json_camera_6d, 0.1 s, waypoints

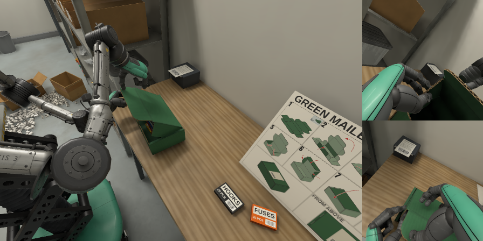R -174 -130 687, -26 61 75, 85 -22 47, 61, tips 16 9 124, 23 84 125, 6 84 125, -10 41 66, -21 39 59. L -188 -91 775, 95 -3 31, 22 76 -61, 0, tips 22 -40 123, 29 -53 125, 6 -52 125, -10 -43 56, -22 -42 50. Base. Camera 1394, 1 -70 -72
{"right": {"position": [-0.174, -0.130, 0.687], "rotation": [-0.451, -0.764, 0.462, 0.854, -0.220, 0.471], "gripper": 0.061, "thumb": [0.016, 0.009, 0.124], "index": [0.023, 0.084, 0.125], "middle": [0.006, 0.084, 0.125], "ring": [-0.010, 0.041, 0.066], "little": [-0.021, 0.039, 0.059]}, "left": {"position": [-0.188, -0.091, 0.775], "rotation": [0.221, -0.644, -0.733, 0.220, 0.765, -0.606], "gripper": 0.000, "thumb": [0.022, -0.040, 0.123], "index": [0.029, -0.053, 0.125], "middle": [0.006, -0.052, 0.125], "ring": [-0.010, -0.043, 0.056], "little": [-0.022, -0.042, 0.050]}, "base": [0.000, 0.000, 0.000]}

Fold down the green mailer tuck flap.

{"right": {"position": [-0.187, -0.116, 0.691], "rotation": [-0.491, -0.751, 0.441, 0.867, -0.372, 0.331], "gripper": 0.060, "thumb": [0.015, 0.009, 0.124], "index": [0.024, 0.085, 0.125], "middle": [0.006, 0.084, 0.125], "ring": [-0.010, 0.041, 0.066], "little": [-0.021, 0.039, 0.059]}, "left": {"position": [-0.186, -0.092, 0.774], "rotation": [0.233, -0.643, -0.730, 0.217, 0.766, -0.605], "gripper": 0.000, "thumb": [0.021, -0.071, 0.107], "index": [0.019, -0.034, 0.115], "middle": [0.005, -0.044, 0.121], "ring": [-0.010, -0.043, 0.055], "little": [-0.021, -0.041, 0.051]}, "base": [0.000, 0.000, 0.000]}
